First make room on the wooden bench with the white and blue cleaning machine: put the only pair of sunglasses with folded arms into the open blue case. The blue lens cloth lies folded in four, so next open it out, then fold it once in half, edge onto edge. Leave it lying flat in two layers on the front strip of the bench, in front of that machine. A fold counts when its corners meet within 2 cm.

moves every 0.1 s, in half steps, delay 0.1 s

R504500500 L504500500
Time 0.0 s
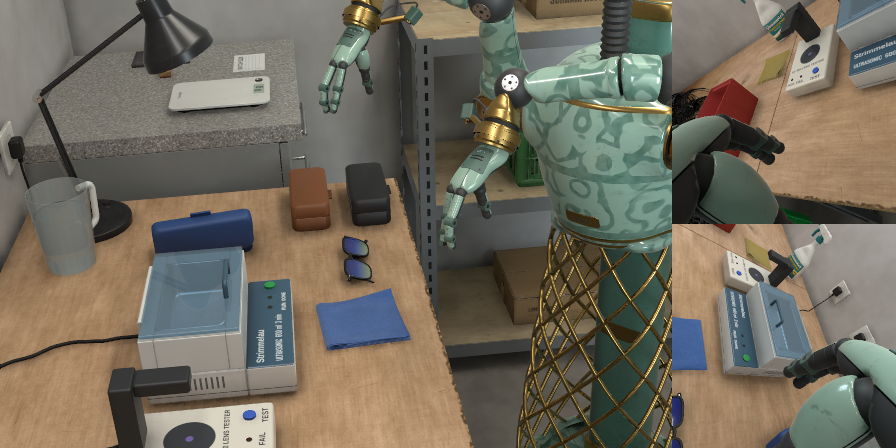C528 R493648631500600500435500424081t513490603i518589604m503590605e551606621 L533668549500600500565500576081t513510603i518411604m503411605e603619552

Rm500499500
Ri498500500m500484499
Ri496500500m500463488
Ri496500500m501453468
Ri497500500m502464463 L502500501
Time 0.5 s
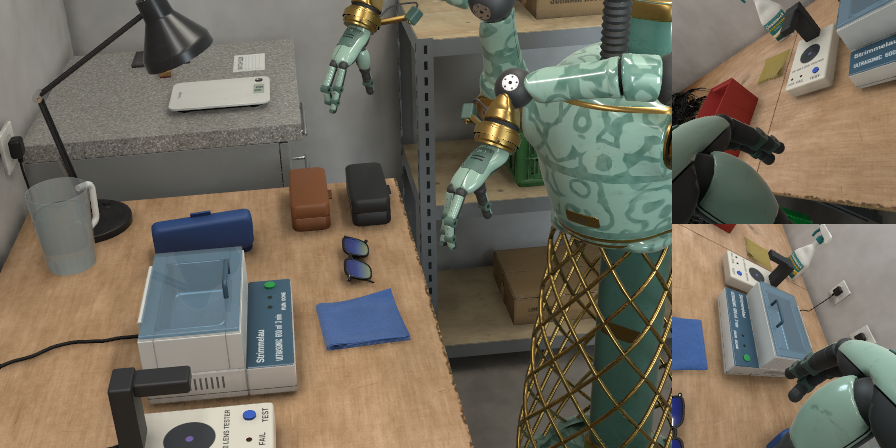C528 R494648631500600500435500424073t513490603i515589604m503562599e551606621 L533668549500600500565500576081t513510603i518411604m503411605e603619552

Rm501484473
hold
Rm500498494
Rt500501500m500499495
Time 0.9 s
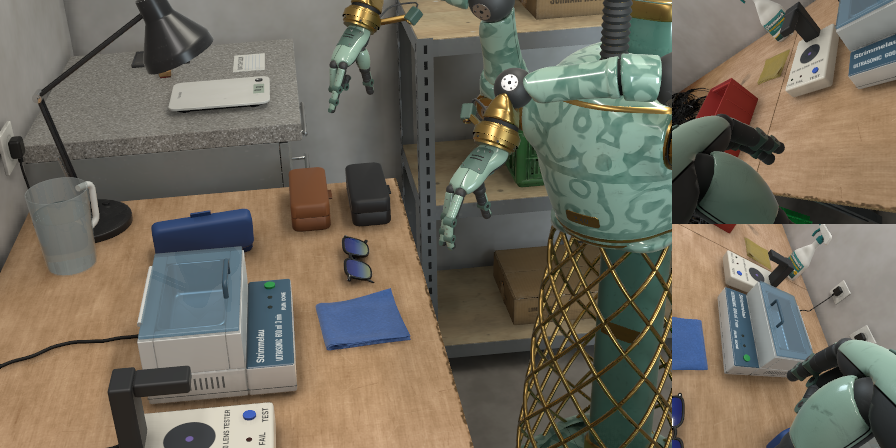C528 R493648631500600500435500424061t513490603i513589604m505537566e551606621 L533668549501600500565500576081t513510603i518411604m503411605e603619552

R502502501500498500500t500509501i500492501
R503508499501494503500i500489501
R505520499502488504500t500508501i500492501
R507532500504480505500t500506500i500494500
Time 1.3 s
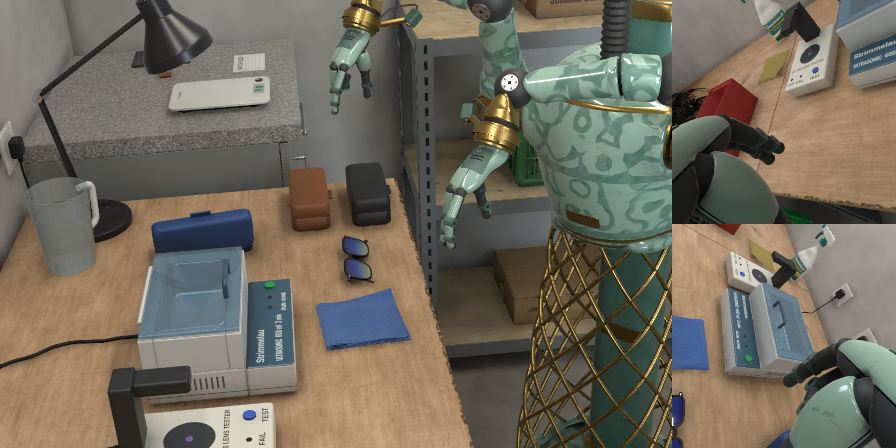C528 R493650630499600500437500422048t513497604i513580605m505536562e551606621 L533668549500600500565500576081t513510603i518411604m503410605e603619552

R507544500505474507500t500506501i500494501
R508552498506468510500t500518500i500481500m501500498
R510554499507466508500t500507500i500493500m501500500
R510554499507466508500t501517498i501485498m500500498
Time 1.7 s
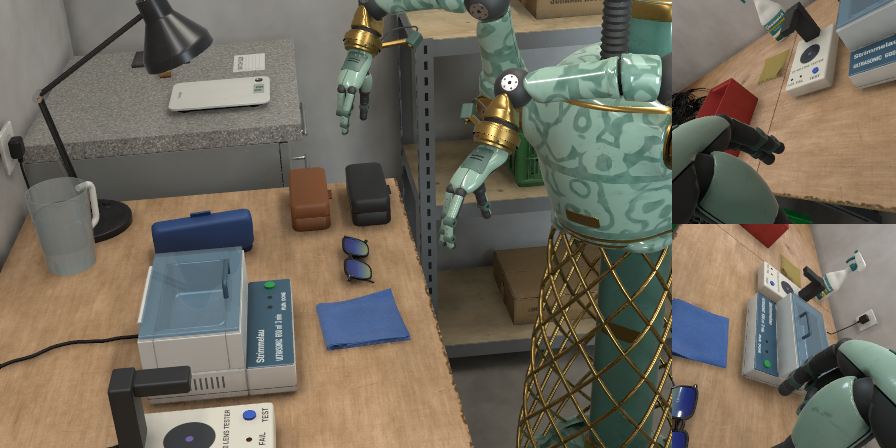C528 R494660630493600503455500411030t513509605i513567606m505536561e550606622 L533668549500600500565500576081t513510603i518411604m503410605e603619552

R508556498507466508500t500492500i500510500m500500501
R508556498507466508500
R510560499507466508500
R509566501506466510500
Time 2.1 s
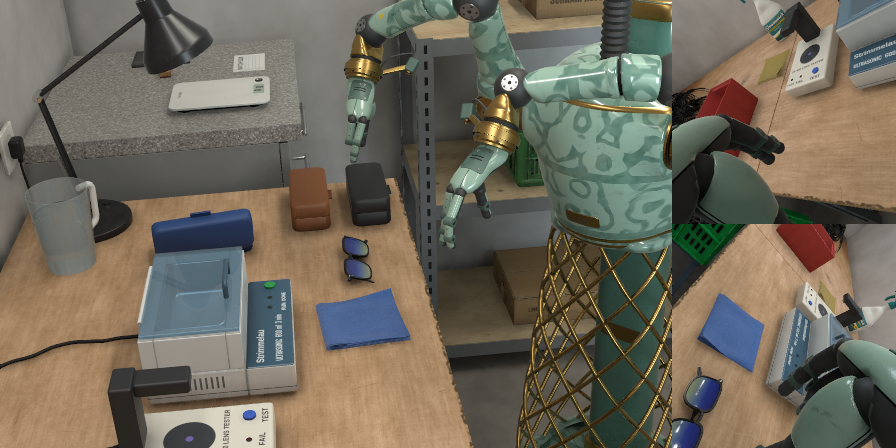C528 R495672630486599505479502402036t513506605i513573606m505536562e545607624 L533668549500600500565500576081t513510603i518411604m503411605e603619552

R507576500506468510500
R507588500507470508500
R510590499506474506500
R510584499504478505500
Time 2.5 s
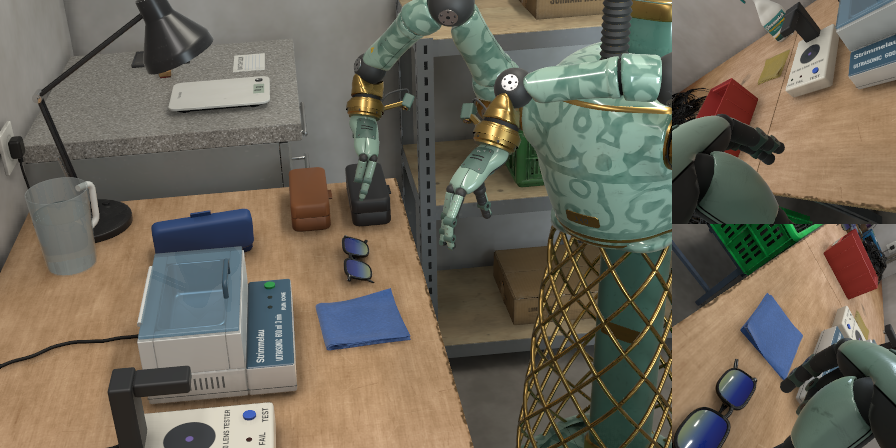C528 R496690629479598505502506400040t513503605i513575606m505536562e536609627 L533668550500600500565500576081t513510603i518411604m503411605e603619552

R507566500503482506500
R504544500502488504500
R504522500501494503500
hold
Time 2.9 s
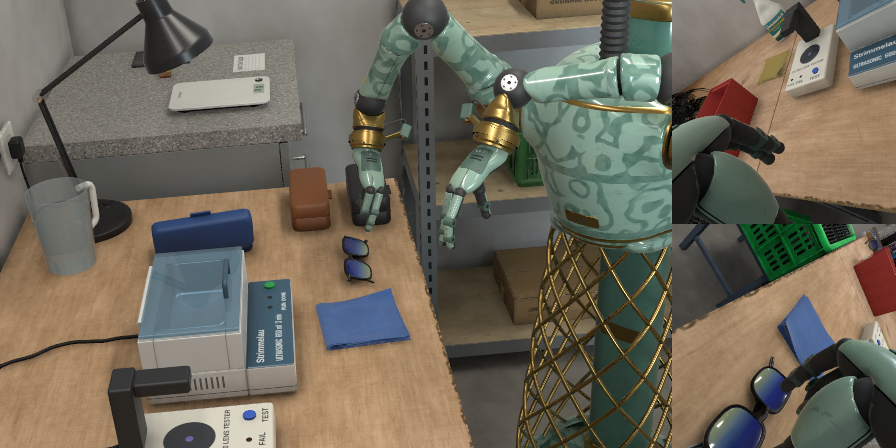C528 R497703629475597505513508401040t513503605i513575606m505536562e526615629 L533668549500600500565500576081t513510603i518411604m503411605e603619552

hold
hold
hold
R502500501
R502502501
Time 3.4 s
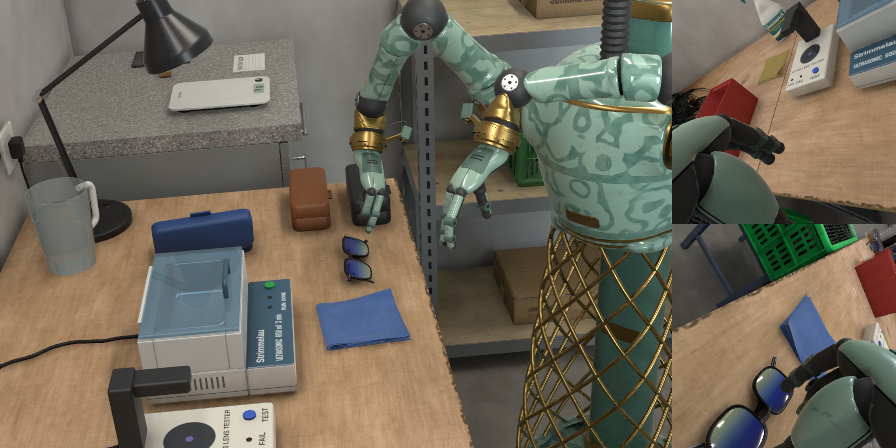C528 R497703629475597505513508401040t513503605i513575606m505536562e526615629 L533668549500600500565500576081t513510603i518411604m503411605e603619552

R500510500 L504500500
R496520500
R493532500
R491540499
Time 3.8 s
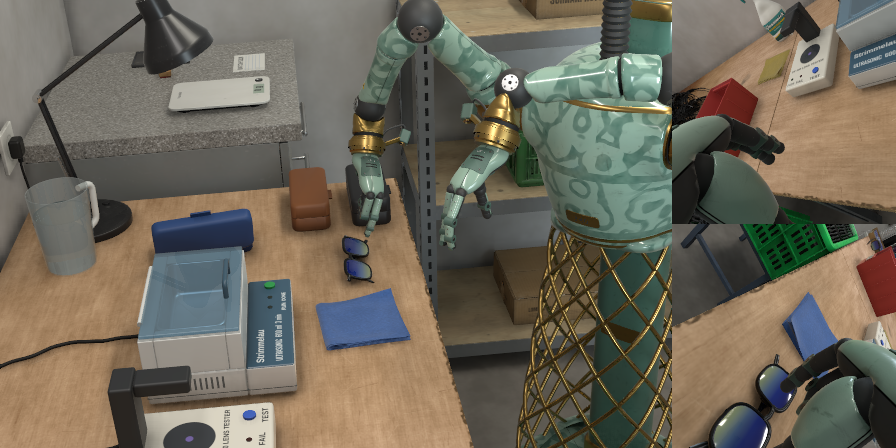C528 R496706629475597505513508401040t513503605i513575606m505536562e524617630 L533668549500600500565500576081t513510603i518411604m503411605e603619552

R492536502500498500500e470526515
R495528501e476522514
R497522501
R497518501
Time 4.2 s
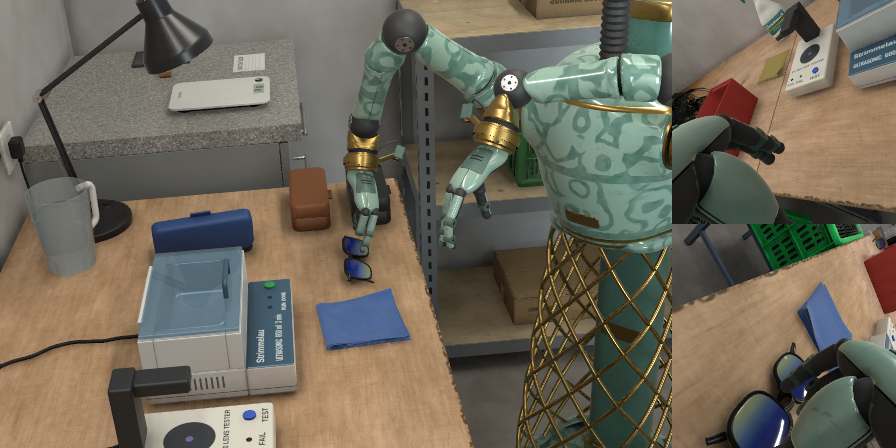C528 R494714629475597504514508401040t513503605i513575606m505536562e518622633 L533668549501600500565500576081t513510603i518411604m503411605e603619552

R500512500
R502508501
R502504501
hold
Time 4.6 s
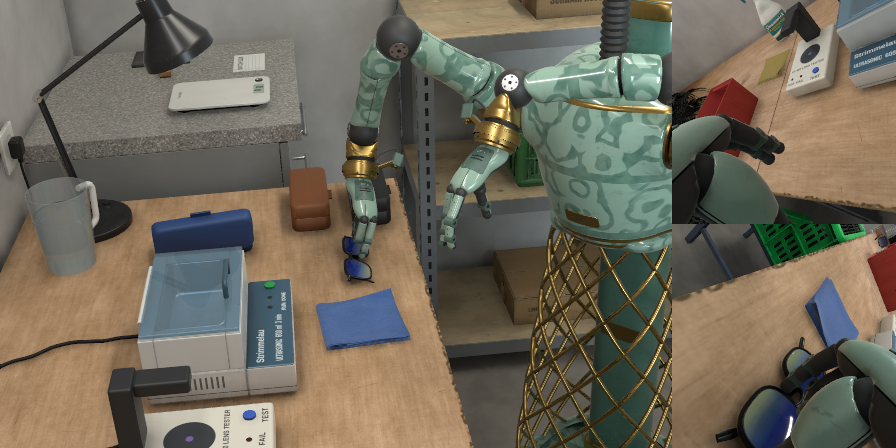C528 R493717629475597504514508401040t513503605i513575606m505536562e515624633 L533668549500600500565500576081t513510603i518411604m503410605e603619552

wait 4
R504498500
hold
hold
Rt500498500i500501500
Rt500507500i500493500
Rt500509500i500490500
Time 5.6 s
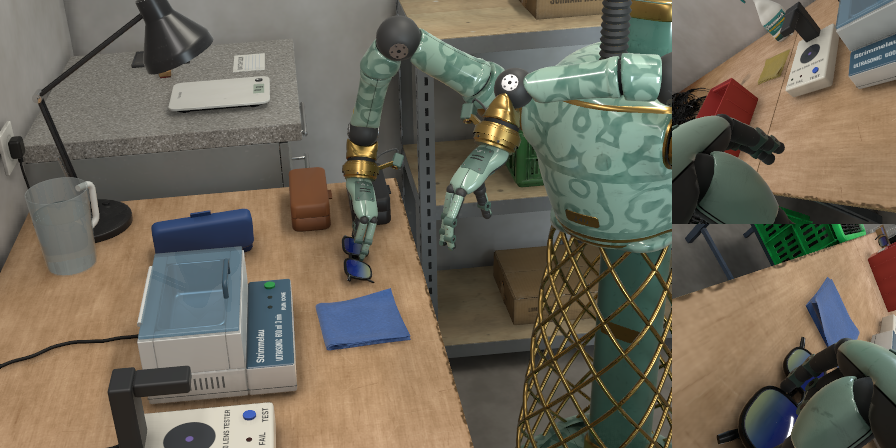C528 R493717629475597504514508401041t513502605i513575606m505536562e515624633 L533668549500600500565500576081t513510603i518411604m503410605e603619552

hold
Rt500497500i500502500
Rt500500499i500499500m500500499
Rt500501500m500500498
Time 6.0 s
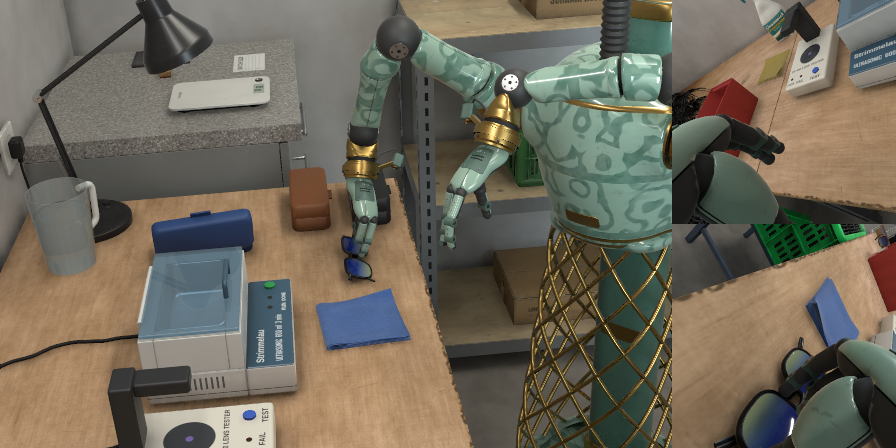C528 R493717629475597504514508401035t513506605i513571606m505536561e515624633 L533668549500600500565500576081t513510603i518411604m503411605e603619552

Rm500500497
Rt500503500i500497499
Rm500500498
Rt500503500i500497500
Rt500504500i500496500m500501498
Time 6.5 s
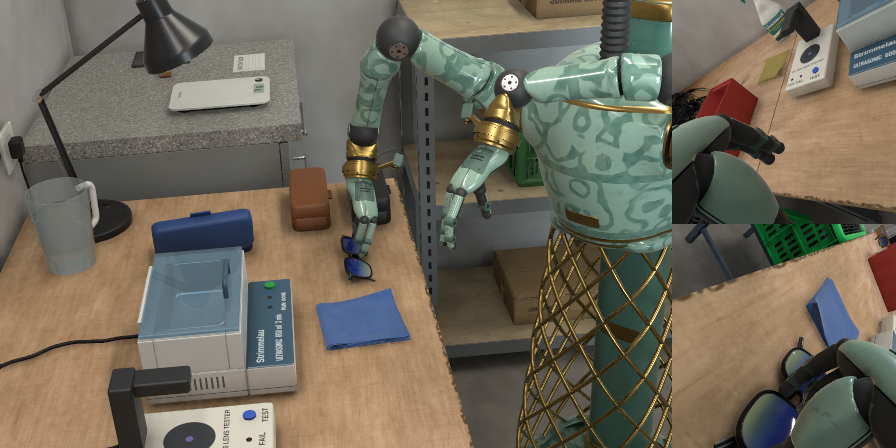C528 R493717629475597504514508401034t513507605i513569605m505536559e515624633 L533668549500600500565500576081t513510603i518411604m503410605e603619552

R503496499
R504488500500502500500
R504476500500506500500t500504500i500496500
R504466500500508500500t500504500i500496500
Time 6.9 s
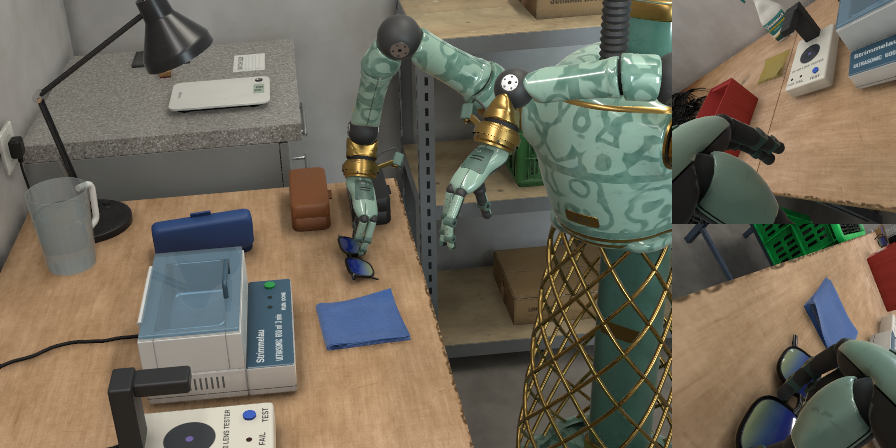C528 R493716629475597504514508401029t513510605i513566605m505537557e516623633 L533668549501600500565500576081t513510603i518411604m503411605e603619552

R501460503499510502500t500504500i500495500m500499505
R500474504t500504500i500497500
Rt500504500
Ri500498500
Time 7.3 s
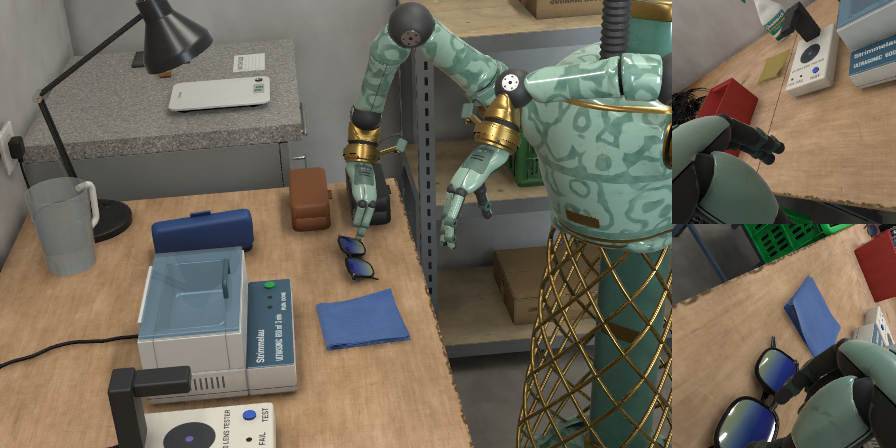C528 R493709630475597506508508401022t513514605i513561605m505536561e521618632 L533668549500600500565500576081t513510603i518411604m503410605e603619552

Rt500498500i500504500
Rt500489500i500513500
R504500500500498500500t500486500i500516500
R504500500500496500500
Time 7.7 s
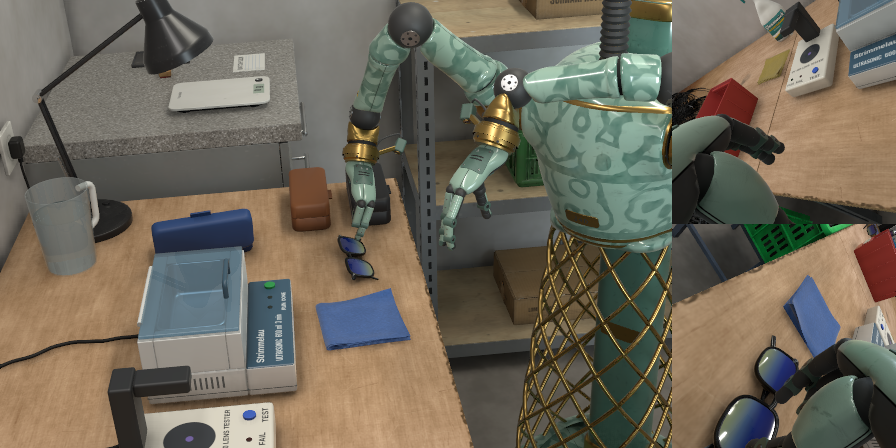C528 R493709630475597505508508401025t513513605i513565605m505536562e521619632 L533668549501600500565500576081t513510603i518411604m503411605e603619552

R503502502500494500500
R502504501500492500500
R503504502500492500500
R503504502500492500500
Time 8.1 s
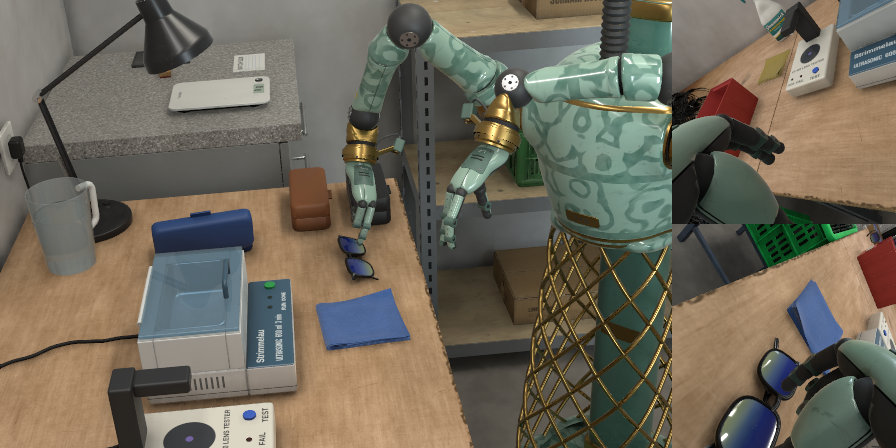C528 R493710630475597504512508401041t513503605i513576605m505536562e520619632 L533668549500600500565500576081t513510603i518411604m503411605e603619552

R503504502500492500500
R503504502500490500500
R503504502498490499500
R502504501497492501500
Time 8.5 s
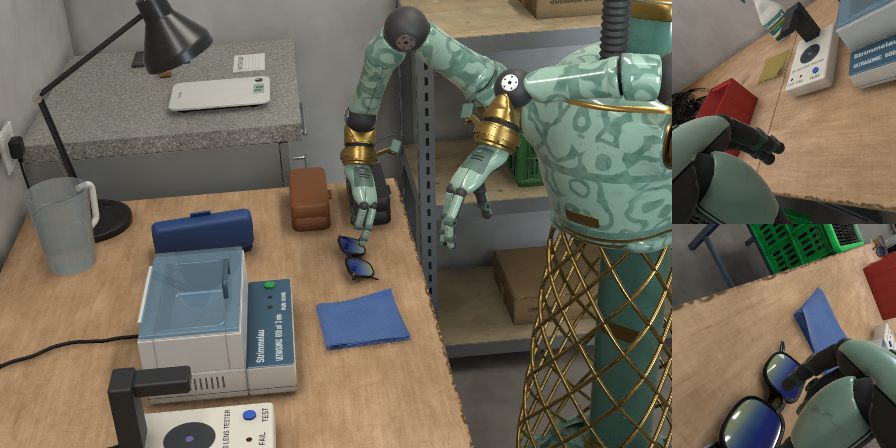C528 R493711630475597502520507402042t513502605i513576605m505536562e518621633 L533668549500600500565500576081t513510603i518411604m503411605e603619552

R502504501499494502500
R503502502500496500500
R504500500500496500500
hold
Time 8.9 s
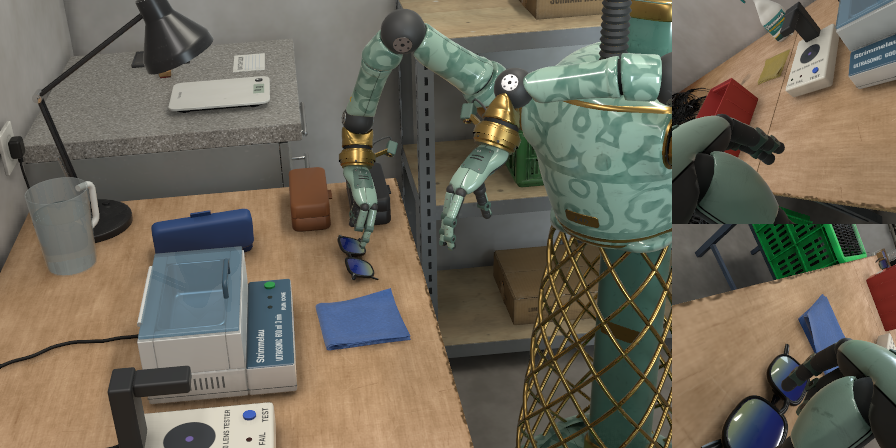C528 R493711630475597500524507403042t513502605i513576605m505536562e517621633 L533668549500600500565500576081t513510603i518411604m503410605e603619552

hold
R501504503
R499510502
R496516502
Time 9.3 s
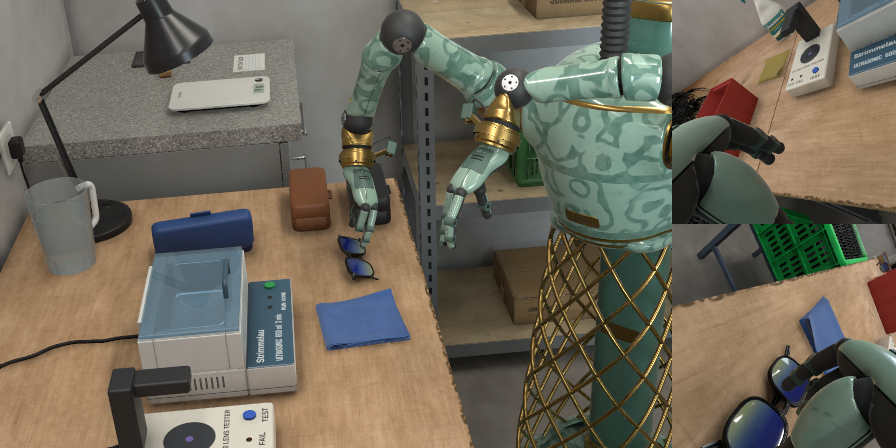C528 R493712630475597500525507403042t513502605i513576605m505536562e517622634 L533668549500600500565500576081t513510603i518411604m503411605e603619552

R496520502
R497518501
R499514502
R502510501
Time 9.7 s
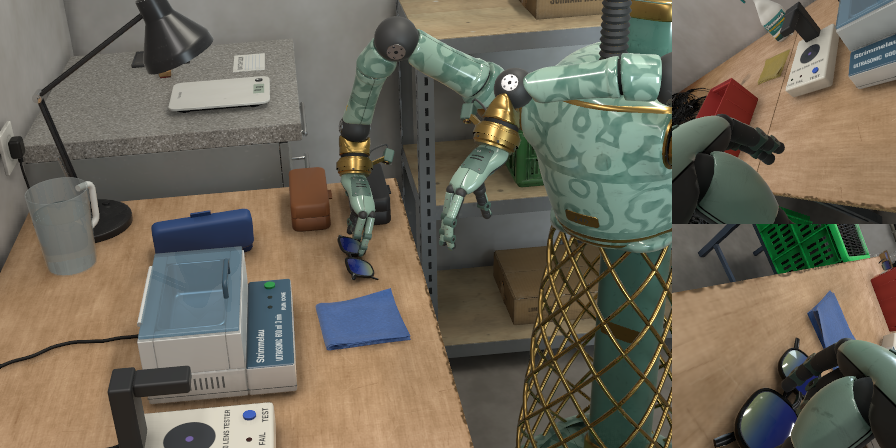C528 R492716631475597500525506403042t513502605i513576605m505536562e514625634 L533668549501600500565500576081t513510603i518411604m503411605e603619552

R502508501
hold
hold
hold
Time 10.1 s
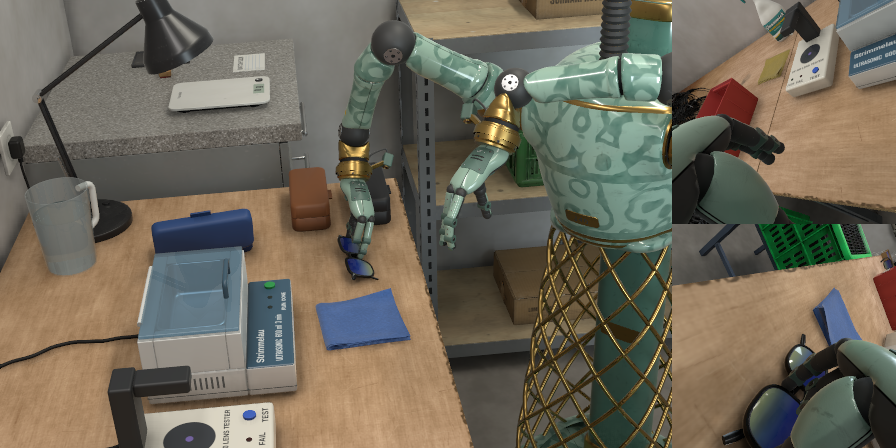C528 R491718631475597500525507403042t513502605i513576605m505536562e513626635 L533668549500600500565500576081t513510603i518411604m503411605e603619552

hold
R503500499
hold
hold
R502500501
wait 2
R504500500
R504502500
hold
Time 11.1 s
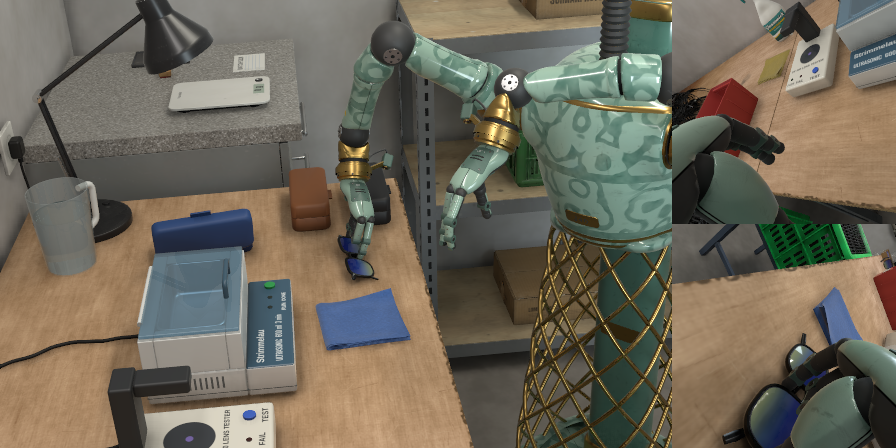C528 R491718631475597500525507403042t513502605i513576605m505536562e513627635 L533668549500600500565500576081t513510603i518411604m503411605e603619552

hold
hold
R502500501
R502502501
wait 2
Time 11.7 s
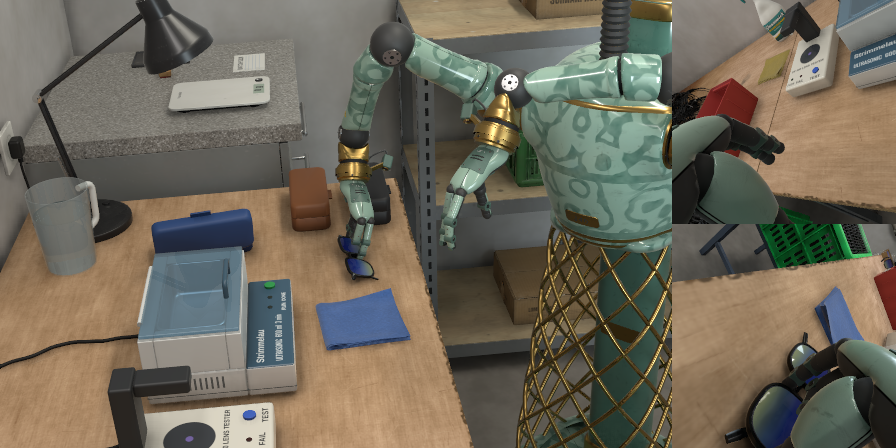C528 R491719631475597500525506403042t513502605i513577605m505536562e513627635 L533668549500600500565500576081t513510603i518411604m503411605e603619552

R504498498t500503500i500495500
Rt500511500i500488500
R504498498i500488500
Rt500509500i500489500
Rt500500499i500497500
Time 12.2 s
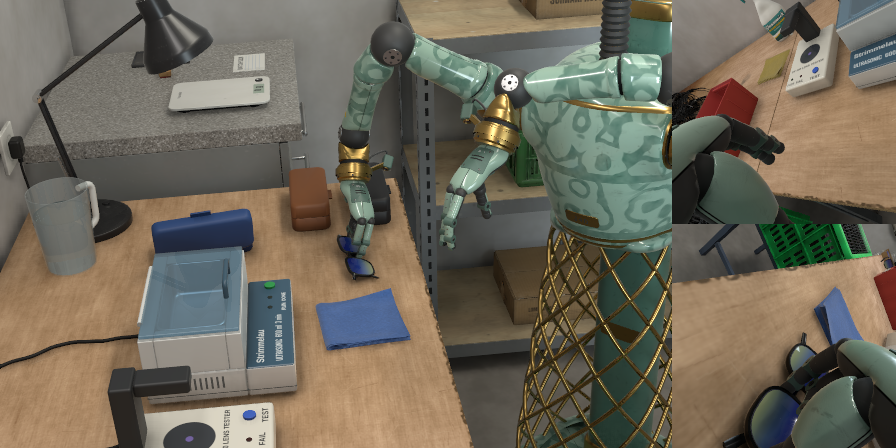C528 R491718630475597500525507403033t513507605i513569605m505536562e513627635 L533668549501600500565500576081t513510603i518411604m503411605e603619552

Rt500502500i500496500m500500498
Rm500500497
Rt500507500i500494499
Rm500500497
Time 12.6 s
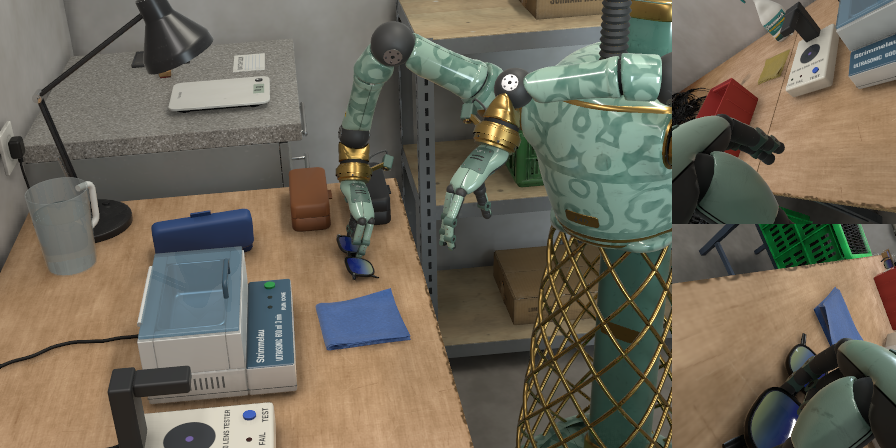C528 R491718630475597500525507403034t513506605i512569606m505536560e513627635 L533668549500600500565500576081t513510603i518411604m503411605e603619552

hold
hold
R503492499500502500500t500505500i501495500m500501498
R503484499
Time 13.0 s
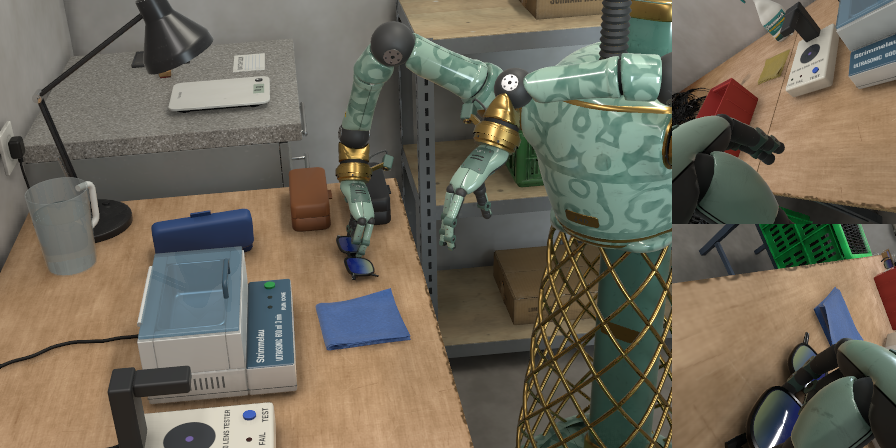C528 R491718630475597500524507403033t513507605i512568605m505536557e513627635 L533668549500600500565500576081t513510603i518411604m503410605e603619552

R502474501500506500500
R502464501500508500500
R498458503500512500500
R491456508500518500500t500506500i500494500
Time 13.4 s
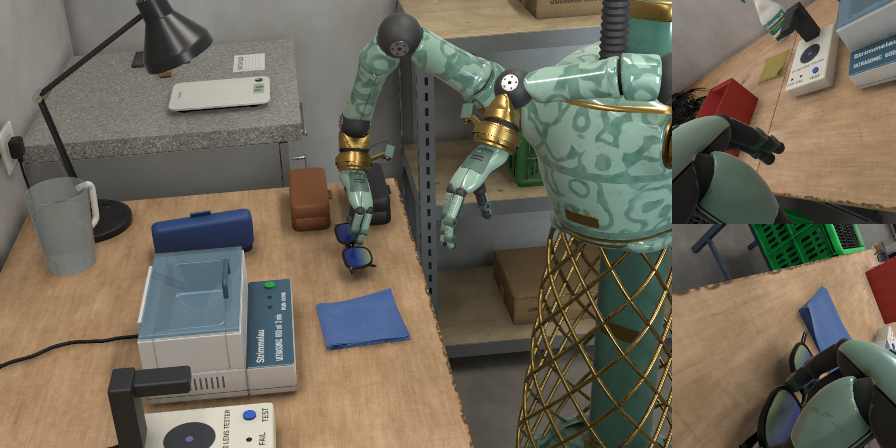C528 R491712631475597502520507402030t513509605i513566605m505537556e516623634 L533668549501600500565500576081t513510603i518411604m503410605e603619552

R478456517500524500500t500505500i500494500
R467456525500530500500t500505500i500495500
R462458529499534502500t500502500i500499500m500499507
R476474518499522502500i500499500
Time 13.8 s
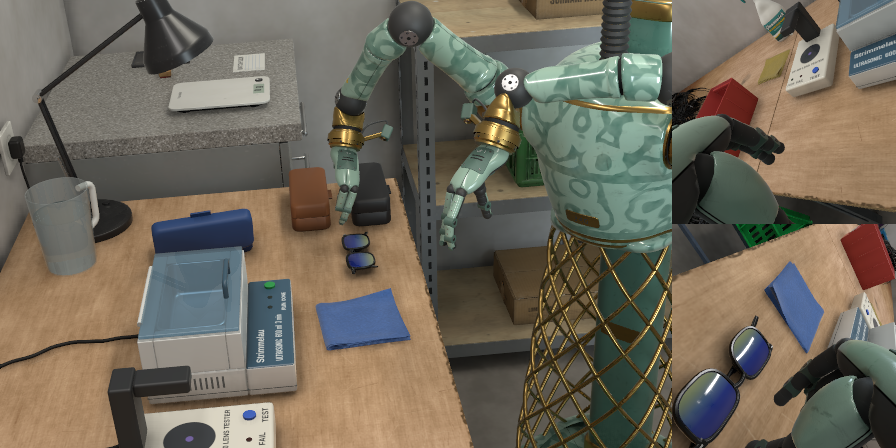C528 R485702635476597506500506400021t513515605i513559605m505537556e520618633 L533668549500600500565500576081t513510603i518411604m503410605e603619552

Rt500505499i500496499m500500504
Rt500501500i500501500m500500501
Ri500505500
R507500500500498500500t500490500i500514500m500500501
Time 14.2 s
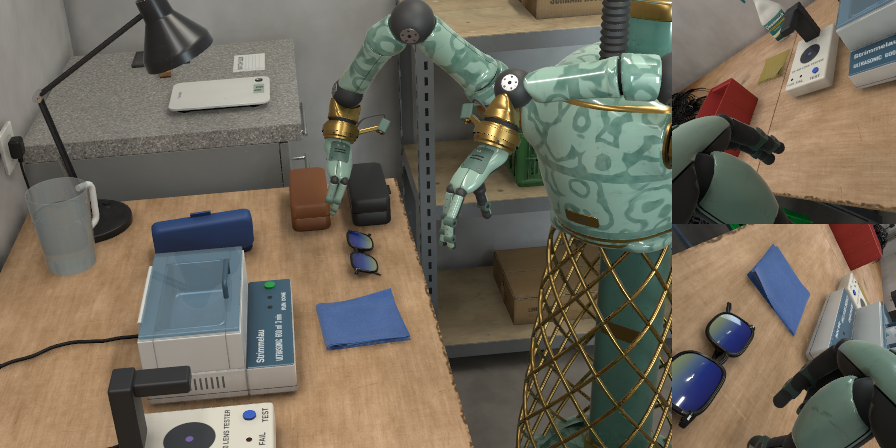C528 R483700636476597507494506400018t513517604i513558605m505536562e521617633 L533668549500600500565500576081t513510603i518411604m503410605e603619552

R512500500500496500500t500486500i500516500
R520502498500494500500
R530506496500490500500
R535508495500486500500
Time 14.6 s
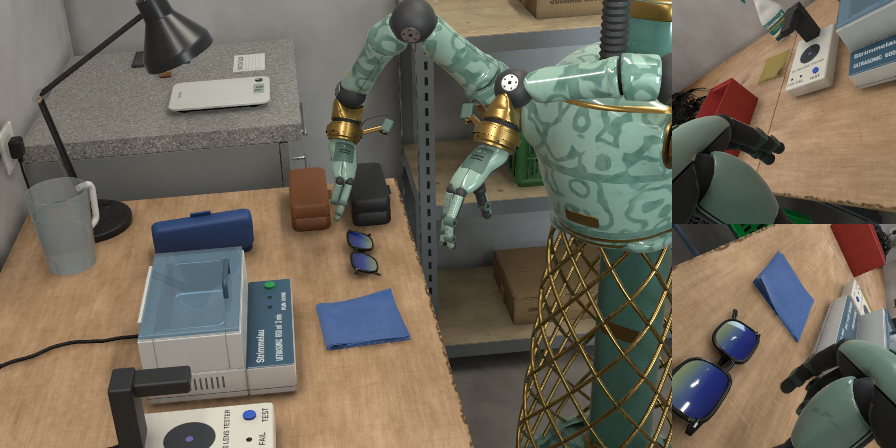C528 R487701636476597506498506400039t513504604i513575605m505536563e522617633 L533668549501600500565500576081t513510603i518411604m503411605e603619552

R535508495502484501500
R537508496502486501500
R537508496500486500500
R530514496500488500500
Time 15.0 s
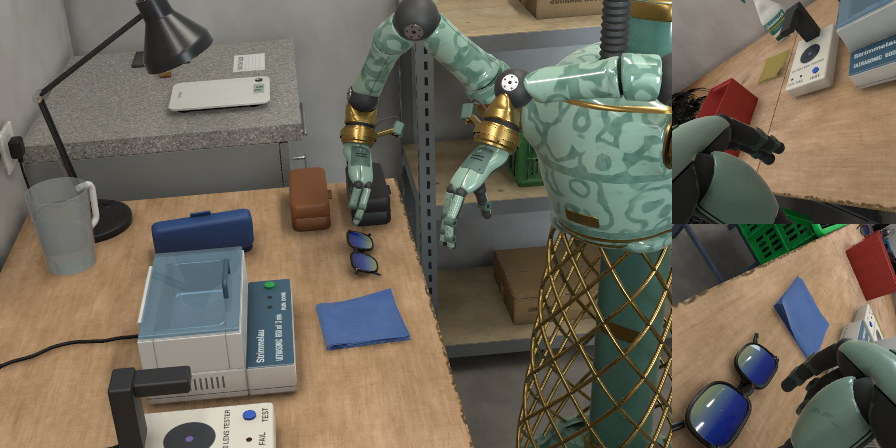C528 R493703635475597505508507401041t513503604i513576605m505536563e523616633 L533668549500600500565500576081t513510603i518411604m503411605e603619552

R523520497500490500500
R514526499
R506530501
R503526502
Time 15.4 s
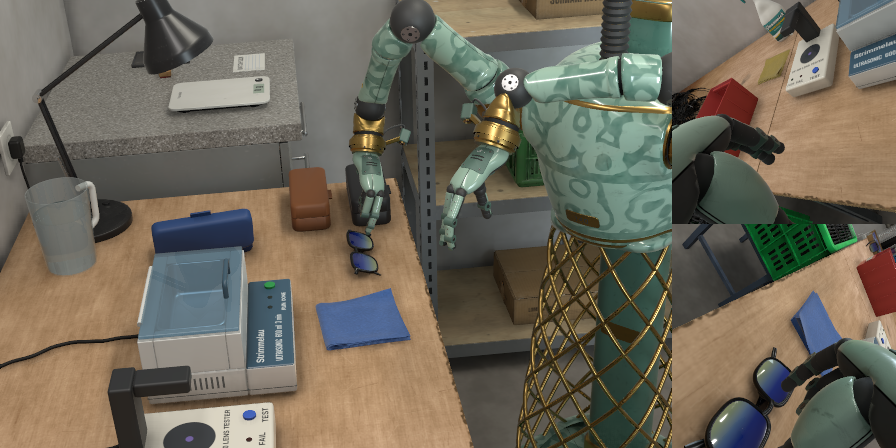C528 R497708634475597503514507401041t513503604i513576605m505536563e521617634 L533668549500600500565500576081t513510603i518411604m503410605e603619552

R502518501
R502510501
hold
hold
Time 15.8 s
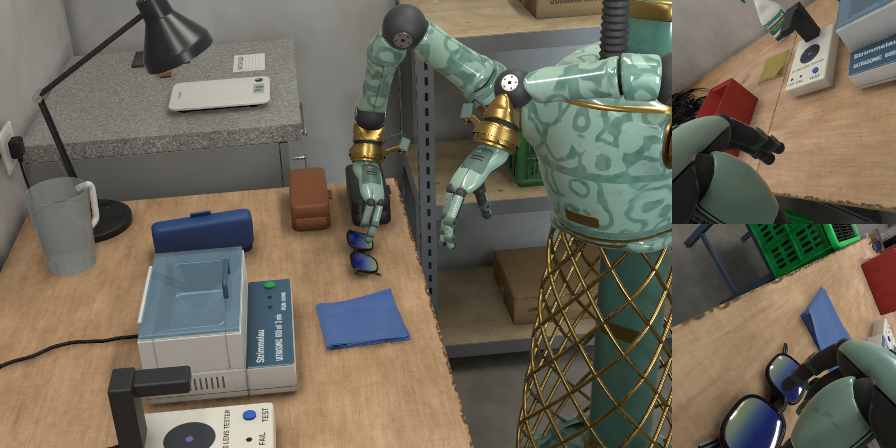C528 R497711634475597503514507401041t513503604i513576605m505536563e518620635 L533668549500600500565500576081t513510603i518411604m503411605e603619552

R502504501
R500510500
R499518502
R498522503
